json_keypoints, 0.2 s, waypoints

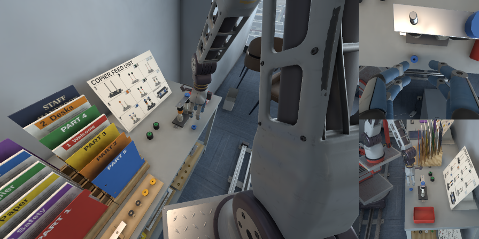R 765 15 107, 1 0 -100, 83 -55 1, 39, tips 18 -27 146, 18 28 146, -18 28 146, -18 -27 146. Head -9 47. Camera 307 177 574, 67 -11 -73, -16 -99 0
{"arm": {"points": [763.9, 14.8, 226.7, 740.8, 31.0, 106.4, 790.1, -1.7, 107.0], "thumb": [18.3, -27.4, 146.2], "index": [18.4, 27.7, 146.4], "middle": [-18.4, 27.9, 146.4], "ring": [-18.4, -27.3, 146.2]}, "head": [-0.162, 0.825]}

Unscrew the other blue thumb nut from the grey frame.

{"arm": {"points": [778.0, 22.7, 269.8, 763.3, 48.9, 149.9, 794.4, -2.1, 149.8], "thumb": [18.3, -28.1, 146.2], "index": [18.4, 28.4, 146.2], "middle": [-18.4, 28.1, 146.1], "ring": [-18.4, -27.8, 146.2]}, "head": [-0.164, 0.824]}
